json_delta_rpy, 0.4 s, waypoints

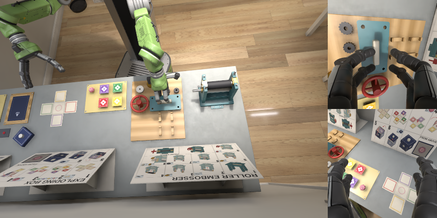R 566 -45 266, 55 56 -62, 74 -67 5, 126, tips 18 -74 147, 18 74 147, -18 74 147, -18 -74 147. L 455 430 95, 26 16 -95, 90 32 30, 28, tips 19 22 147, 18 -22 146, -18 -22 147, -18 22 147. Base. Camera 762 632 918, -29 -21 -94, -31 94 -12

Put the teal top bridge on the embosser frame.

{"right": {"position": {"x": 0.7, "y": 0.5, "z": -0.4}, "rotation": {"roll": -0.1, "pitch": 0.0, "yaw": 0.0}, "ring": {"ring_x": 0.0, "ring_y": 0.1, "ring_z": 0.0}}, "left": {"position": {"x": 0.3, "y": -0.5, "z": -39.1}, "rotation": {"roll": -9.5, "pitch": 15.0, "yaw": -1.8}, "index": {"index_x": 0.0, "index_y": -0.6, "index_z": 0.2}, "middle": {"middle_x": 0.0, "middle_y": 0.1, "middle_z": 0.2}, "ring": {"ring_x": 0.0, "ring_y": 0.1, "ring_z": 0.3}}, "base": {"forward": 0.1, "left": -0.1, "turn_left": 0.0}}
